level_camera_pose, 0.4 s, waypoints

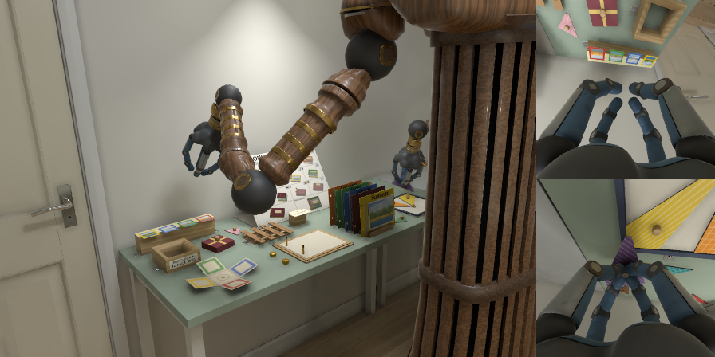R 604 569 1913, -6 91 42, -98 -13 14, 8, tips 0 -14 178, 14 0 178, 0 14 178, -14 0 178. L -256 345 1415, -46 85 27, 0 31 -95, 24, tips 0 22 179, 22 0 179, 0 -22 179, -21 0 179. Camera 646, -1 27 96, 100 5 0
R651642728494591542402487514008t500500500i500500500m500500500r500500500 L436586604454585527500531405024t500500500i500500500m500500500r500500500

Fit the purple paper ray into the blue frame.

R655642719496591541419473552000t500512493i481500488m500481488r519500488 Lt500500501m500500501
